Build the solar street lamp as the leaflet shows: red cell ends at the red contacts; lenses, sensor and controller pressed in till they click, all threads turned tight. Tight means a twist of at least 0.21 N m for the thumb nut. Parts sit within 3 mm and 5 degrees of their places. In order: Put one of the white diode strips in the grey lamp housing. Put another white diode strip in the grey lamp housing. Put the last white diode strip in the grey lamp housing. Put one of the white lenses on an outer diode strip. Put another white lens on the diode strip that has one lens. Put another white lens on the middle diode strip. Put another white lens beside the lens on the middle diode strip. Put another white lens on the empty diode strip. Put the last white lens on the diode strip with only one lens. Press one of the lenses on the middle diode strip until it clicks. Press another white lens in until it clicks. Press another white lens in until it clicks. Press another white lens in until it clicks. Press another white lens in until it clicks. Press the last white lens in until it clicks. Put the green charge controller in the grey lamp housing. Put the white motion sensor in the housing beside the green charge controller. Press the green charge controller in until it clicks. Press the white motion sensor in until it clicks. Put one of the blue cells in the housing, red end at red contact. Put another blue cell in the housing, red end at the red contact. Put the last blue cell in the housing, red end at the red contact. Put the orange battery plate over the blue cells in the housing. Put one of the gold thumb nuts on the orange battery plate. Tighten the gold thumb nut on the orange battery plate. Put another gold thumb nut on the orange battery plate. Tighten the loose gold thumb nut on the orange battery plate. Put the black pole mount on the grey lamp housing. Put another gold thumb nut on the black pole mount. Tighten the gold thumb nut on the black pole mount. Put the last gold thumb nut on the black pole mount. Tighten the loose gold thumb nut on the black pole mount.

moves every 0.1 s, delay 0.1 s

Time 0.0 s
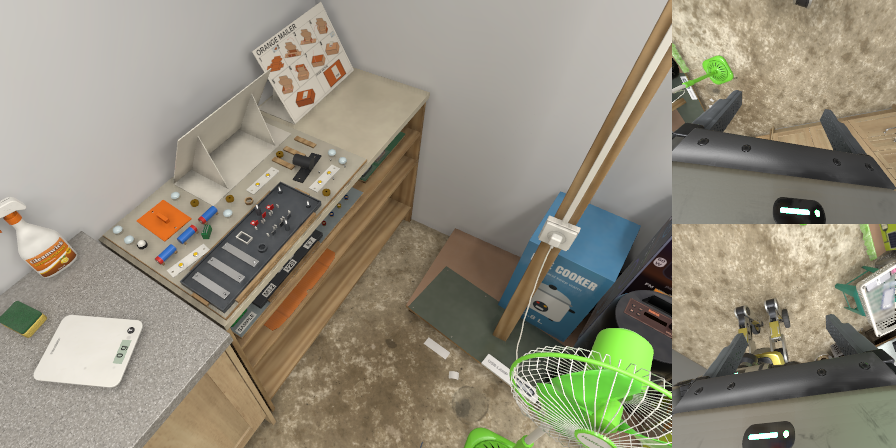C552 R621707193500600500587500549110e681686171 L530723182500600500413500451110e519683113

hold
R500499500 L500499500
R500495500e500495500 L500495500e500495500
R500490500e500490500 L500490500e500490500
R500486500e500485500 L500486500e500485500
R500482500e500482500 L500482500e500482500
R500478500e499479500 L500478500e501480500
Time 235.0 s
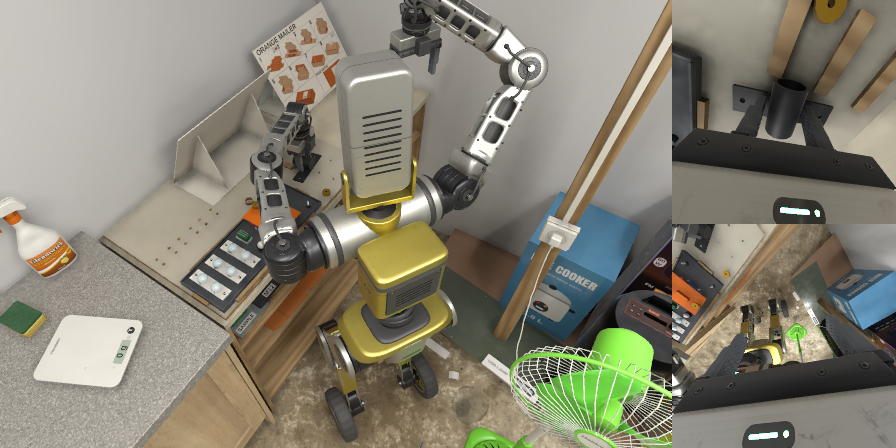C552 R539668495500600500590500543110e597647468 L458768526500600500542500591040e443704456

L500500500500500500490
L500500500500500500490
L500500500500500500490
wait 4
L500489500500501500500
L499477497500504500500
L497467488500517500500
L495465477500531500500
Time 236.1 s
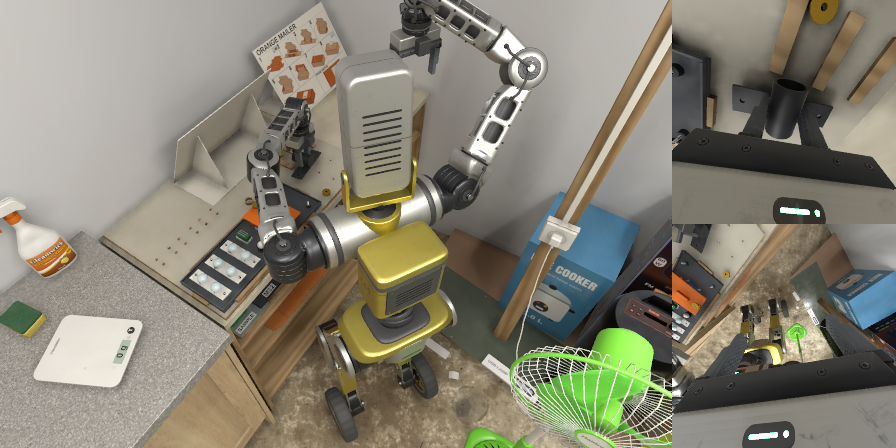C552 R539668495500600500590500543110e597647469 L457758522500600500558500582040e438699455

L493471469500539500500e459475483
L493480466500544500500
L493488465500546500500
L493492465499546500500
L493495465499546500500
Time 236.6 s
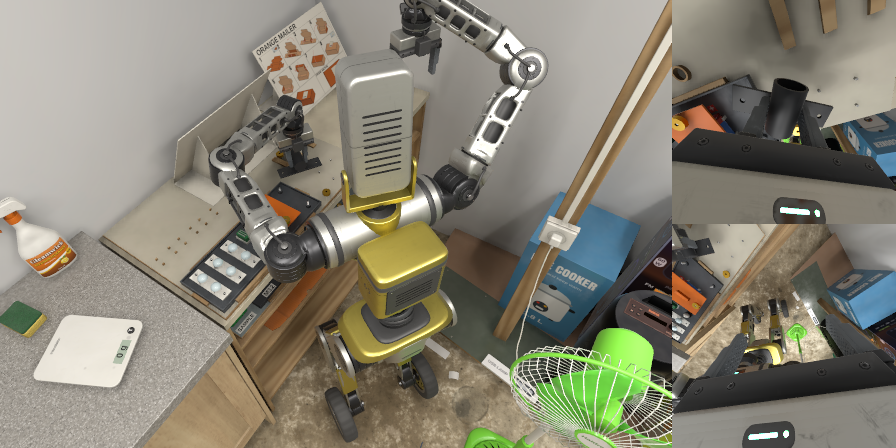C552 R539668495500600500590500543110e597647469 L455750506499600500598500522040e418691444

L493498465500546500500
L493502467500544500500
L494505470499540500500
L496509479499529500500
L498512488499517500500
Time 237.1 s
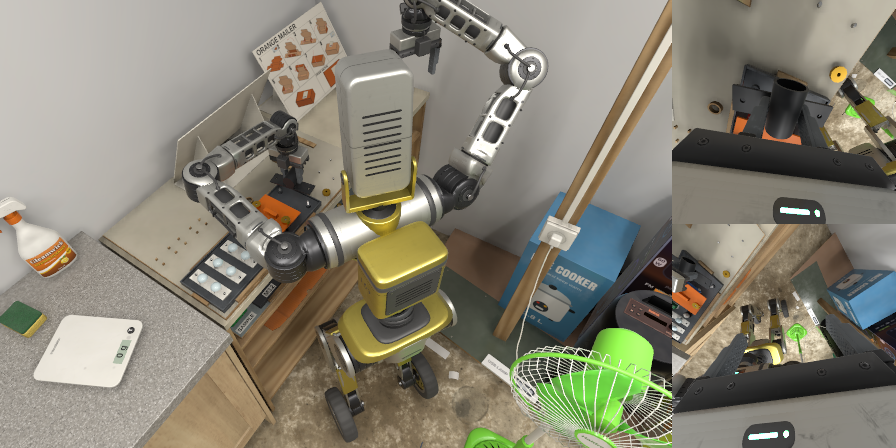C552 R539668495500600500590500543110e597647469 L452752490500600501586501450040e407692433

L499510495500507500500
L500506499
L500503500
hold
L500500500
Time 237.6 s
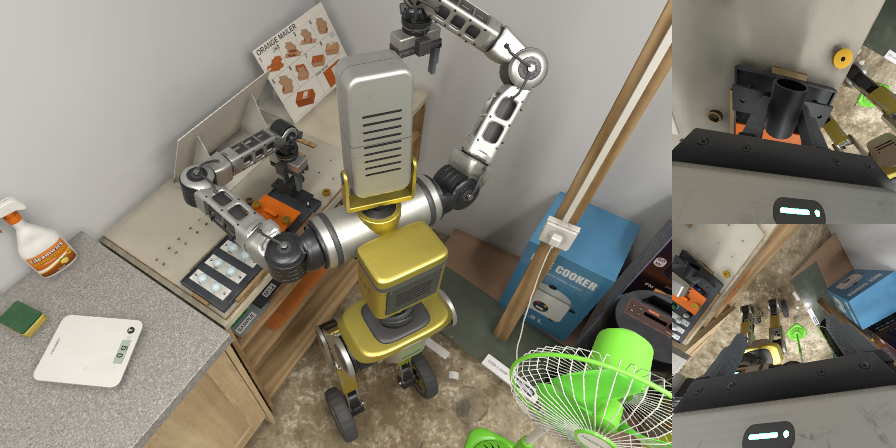C552 R539668495500600500590500543110e597647469 L452756488500600501583501444040e406694433

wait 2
L501502500499500500500
L502505499
L501509499
L500512500
L500514500
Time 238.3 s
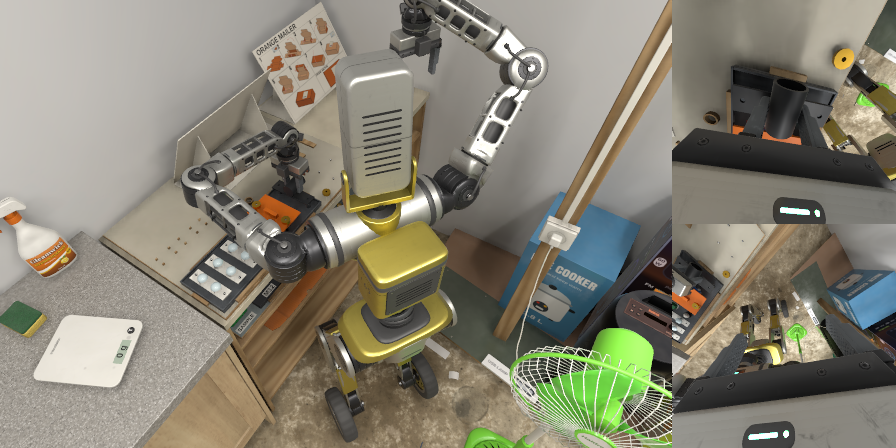C552 R539668495500600500590500543110e597647469 L452759488500600500583500444040e406696434

L500514500
L500508500
hold
hold
L500501500500500500510
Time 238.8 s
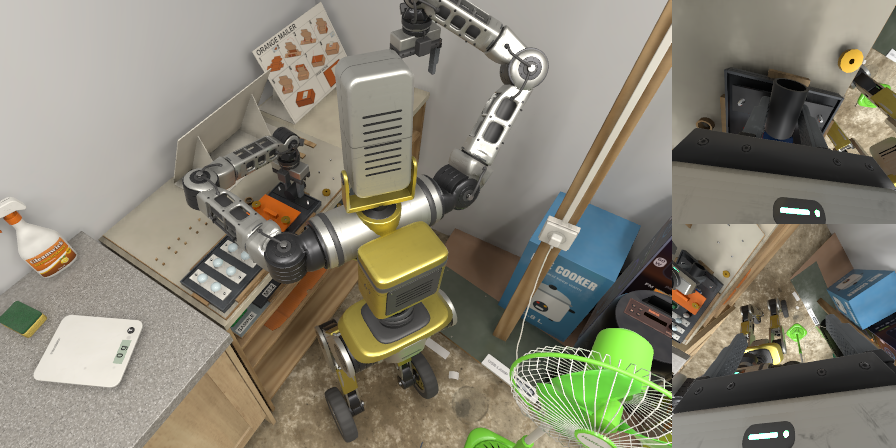C552 R539668495500600500590500543110e597647469 L452763488500600500583500444040e406697434

L500500500500500500507
L500499500
L500496500
L500488500e500491499
L500480501e501486499
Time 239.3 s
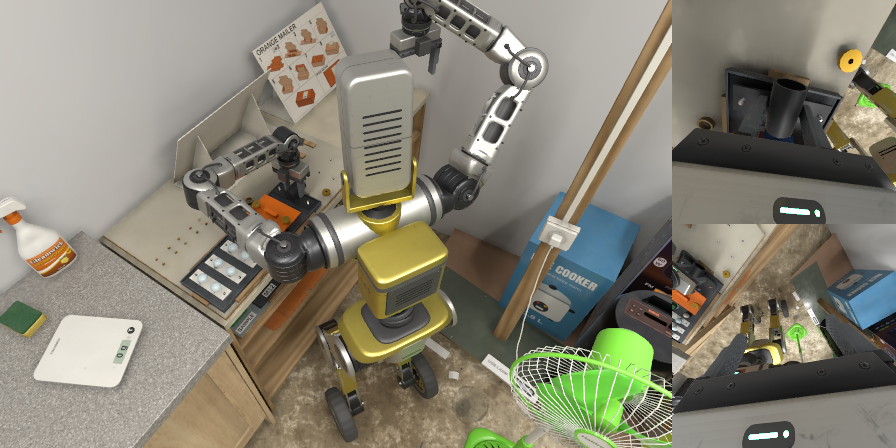C552 R539668495500600500590500543110e597647469 L452760488500600500583500444047e406696434

L499474506501499499500
L496472515503496498500
L490478534506491496500
L486486553510486494500
L483495563513483493500
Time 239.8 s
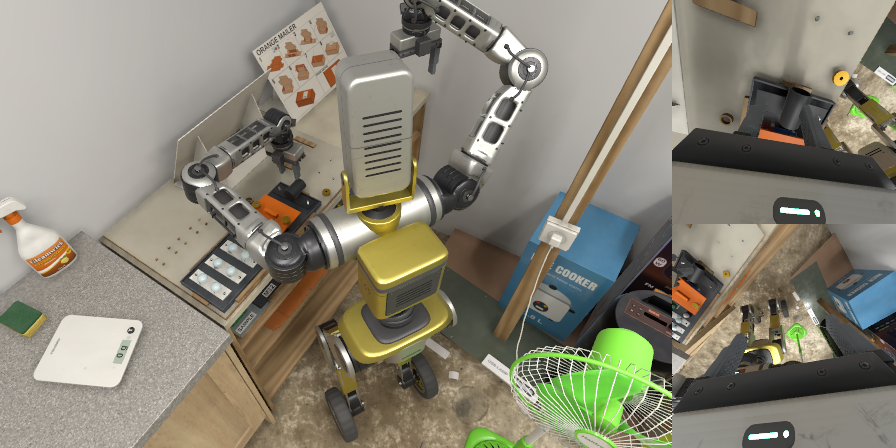C552 R539668495500600500590500543110e596648468 L447748505505599512591500458047e408692435

L481500566514482494500
L480506567514481495500
L481511565514482496500
L483518556513485497500
L486523545511488499500
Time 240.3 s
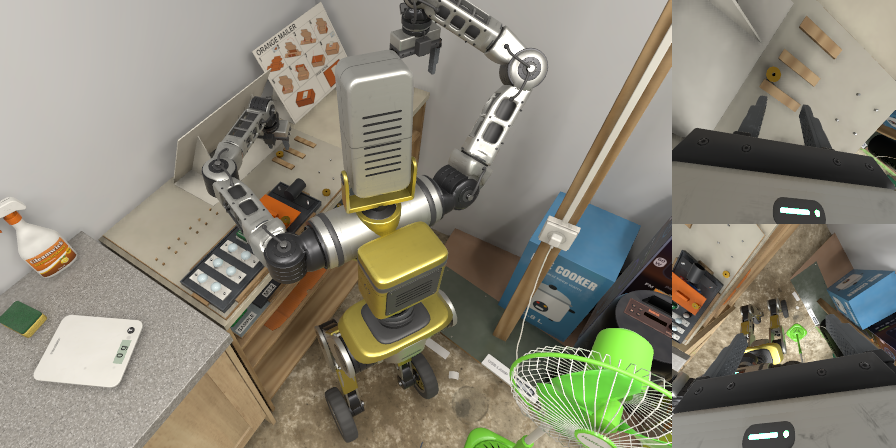C552 R539668495500600500590500543110e596648468 L437752535506594535599499486047e419699445

L492523527507493500500
L497519511503497500500
L500512502
L500507500
hold
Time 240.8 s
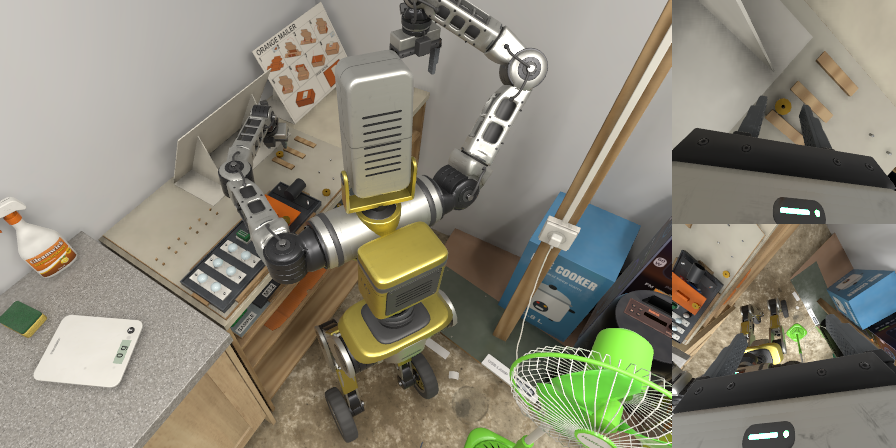C552 R539668495500600500590500543110e596648468 L434761542503591540600499493047e424705448

hold
L500501500
hold
hold
hold
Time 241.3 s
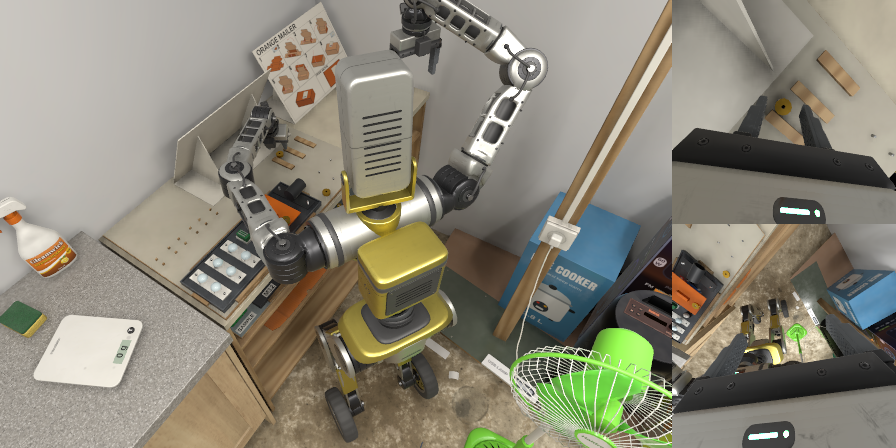C552 R539668495500600500590500543110e596648468 L434761542503591541600500493047e424705448

L501509500501500501493
L502518501
L501521501
L500517500
L500510500
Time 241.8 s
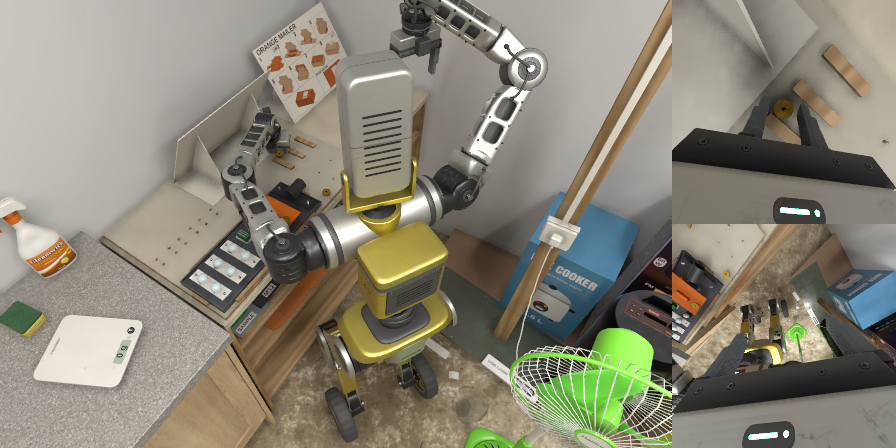C552 R539668495500600500590500543110e596648468 L435769542503591541600500493040e425709449

hold
hold
hold
L500500500500500500461
hold
hold
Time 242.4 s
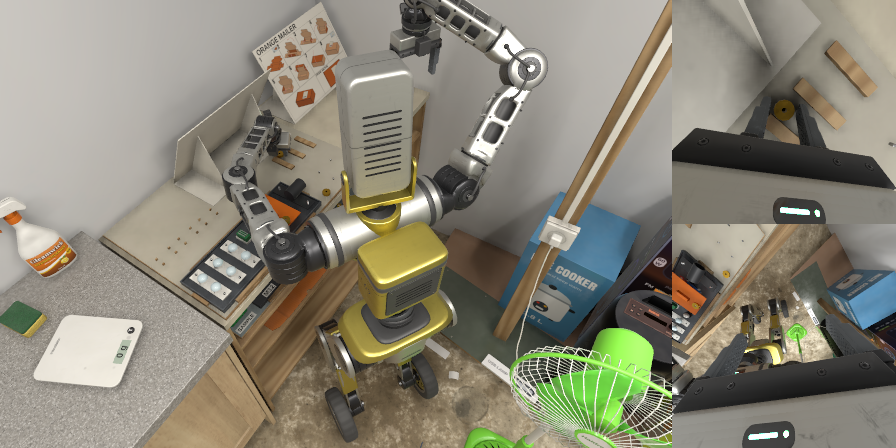C552 R539668495500600500590500543110e596648468 L435770542503591541600501493025e425709449

hold
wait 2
L500491499
L500480497500499500500
L500469486500493500500
L500463473500487500500
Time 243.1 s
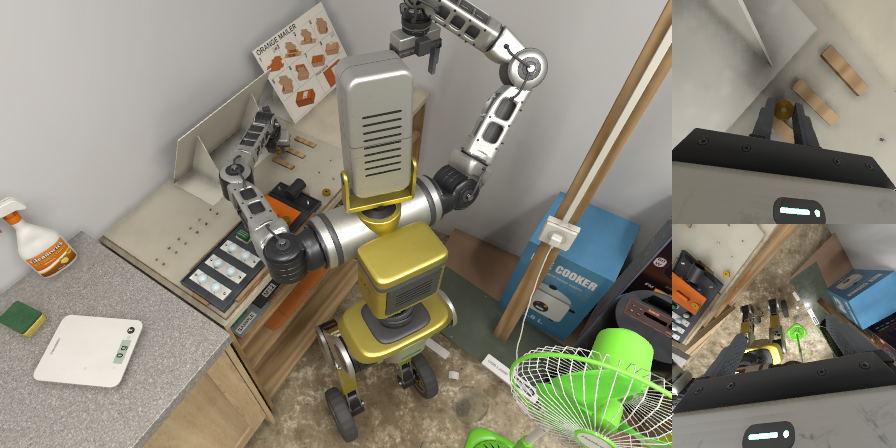C552 R539668495500600500590500543110e596648468 L435762540501591541600501497025e421705446

L501468460500481499500
L501478450499476499500e470471475
L501487443499472500500
L502492438499470500500
L502500438500471500500
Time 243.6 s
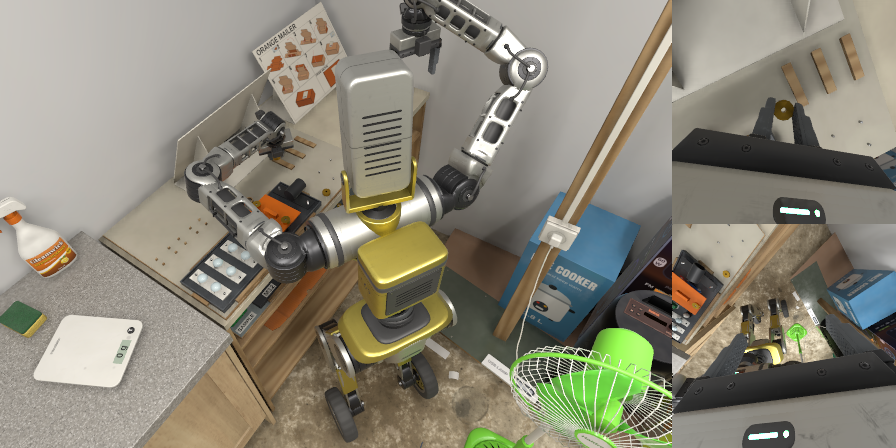C552 R539668495500600500590500543110e596648469 L437751513483591538591500541025e406691433

L501507445500473500500
L501511460499480500500
L501513479499490500500
L500513493499496500500
L500509498
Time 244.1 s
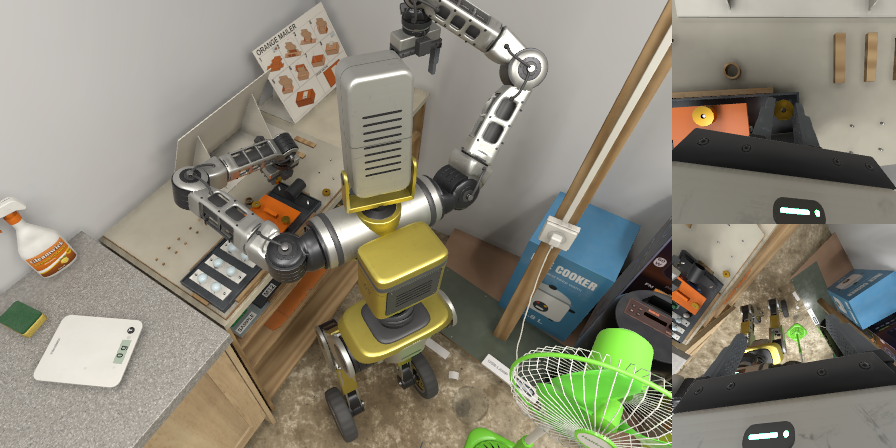C552 R539668495500600500590500543110e596648468 L438756495472591532576500565025e403691429

L500504500
hold
L500501500
hold
hold
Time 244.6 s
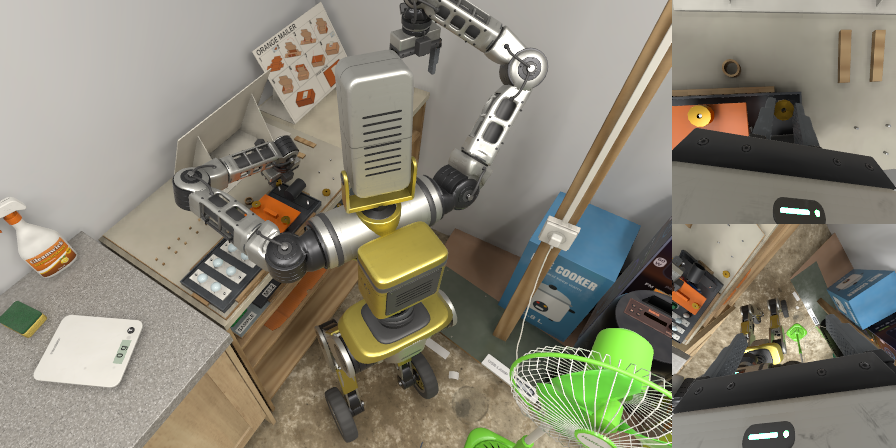C552 R539668495500600500590500543110e596648468 L438757495472591531576500566025e403692429

hold
L501501500
L502503500
L501507500
L500509500
L500510500
L500509500
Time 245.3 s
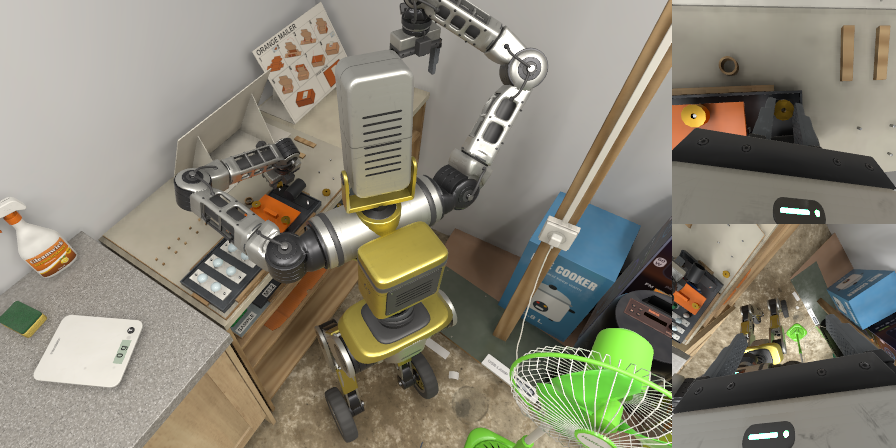C552 R539668495500600500590500543110e596648468 L438760495472591531576501566025e403694430

L500506500
hold
hold
L501501500500500500510
L501500500499500498500
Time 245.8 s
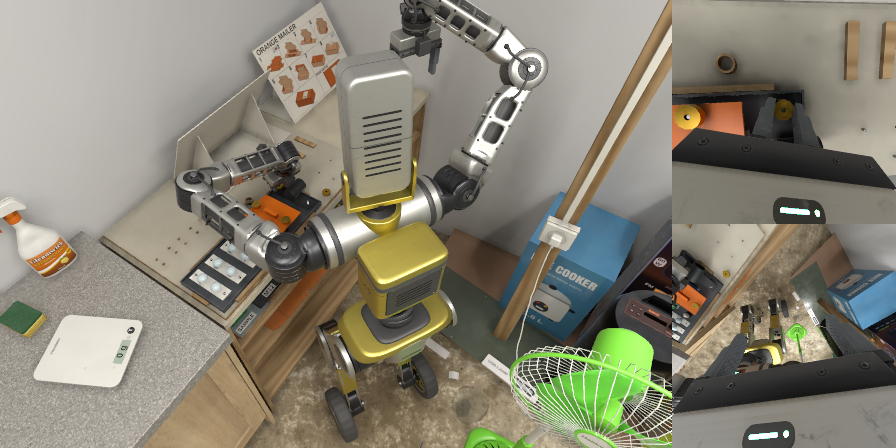C552 R539668495500600500590500543110e596648468 L438762495473591531576501566035e403694430

L501500499491500492500e500499500
L500501498483500486500
L501502499479500483500
L502502499480500483500
L502501499487500489500
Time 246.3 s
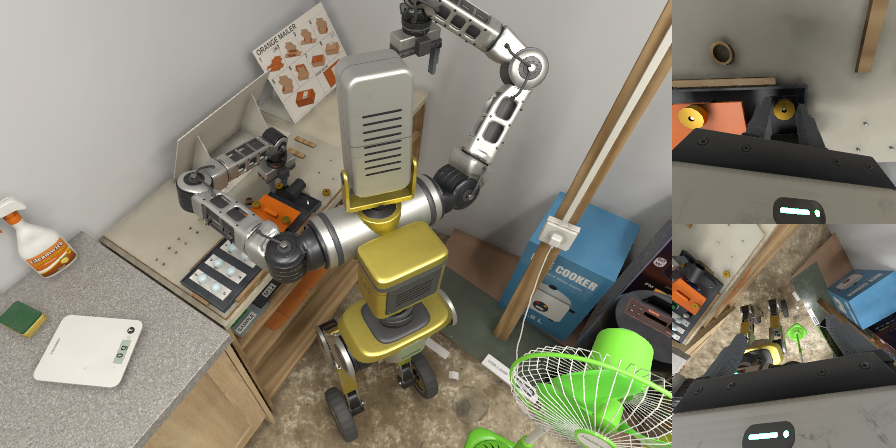C552 R539668495500600500590500543110e597647469 L439763495499600502575500566035e404697431

L501500499
hold
L500500500501500500500
hold
hold
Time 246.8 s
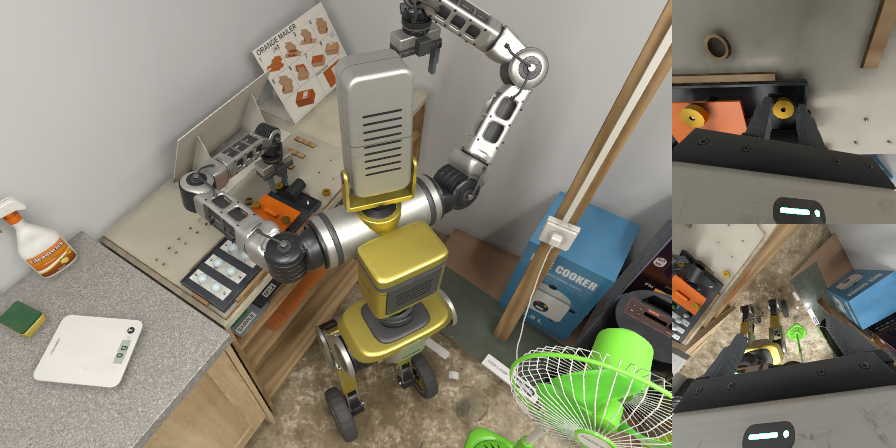C552 R539668495500600500590500543110e597647469 L439763494500600501575499566035e404698432

hold
hold
L499500500
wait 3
L500500500500478500500
L500500500500455500500
L500500500500446500500
L500500500500445499500e501497501
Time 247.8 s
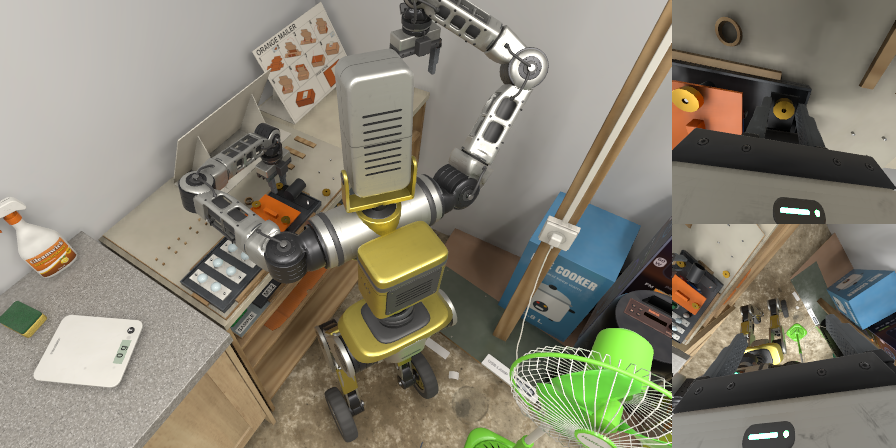C552 R539668495500600500590500543110e597647469 L439763494500600501532499595035e404697432

L500500500500445499500
L500500500499445500500
L500500500499445500500
L500500500500449500500
L500500500500468500500
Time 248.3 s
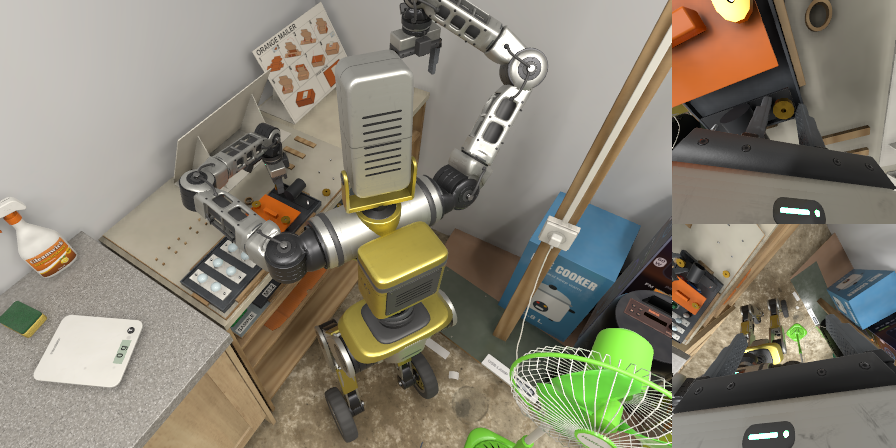C552 R539668495500600500590500543110e596647468 L439763494500600500444500583035e405696432

L500500500500488500500
hold
hold
L500500500500526500465e501498501
L500500500500550500500
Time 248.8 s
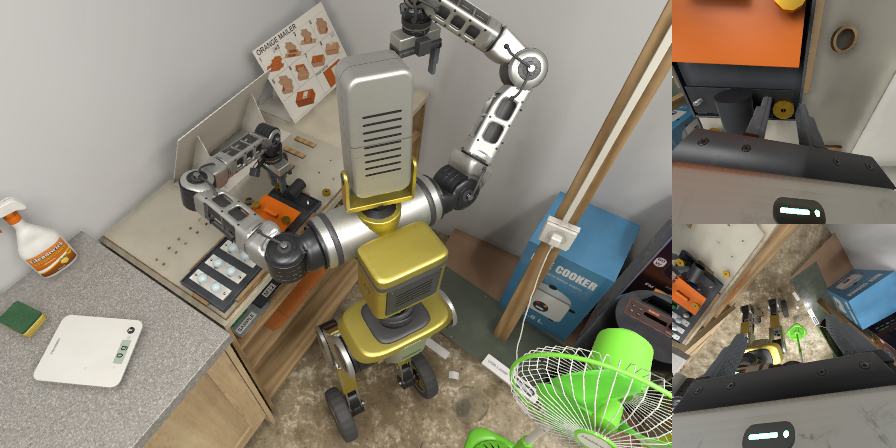C552 R539668495500600500590500543110e596648468 L439763494500600500440500580033e405696432

L500500500500559500500
L500500500500560500500
L500500500500561500500
L500500500500561500500
L500500500500560500500
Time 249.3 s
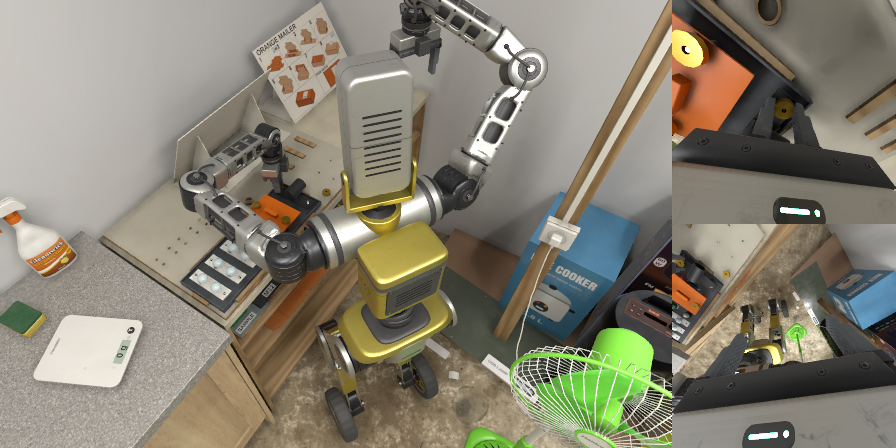C552 R539668495500600500590500543110e596648468 L439763494500600500536500593025e404698432

L500500500500560500500e500499500
L500500500500560500500
L500500500500561500500
L500500500500561500500
L500500500501560500500
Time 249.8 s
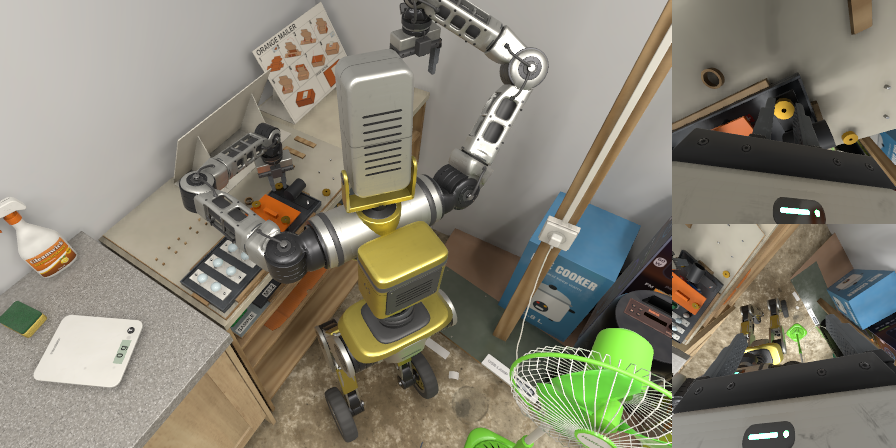C552 R539668495500600500590500543110e597647469 L439763494500600500600500497025e404698432

L500500500501560500500
L499500500500560500500
L499500500500560500500
L499500500500560500500
L499500500500561501500e501498501
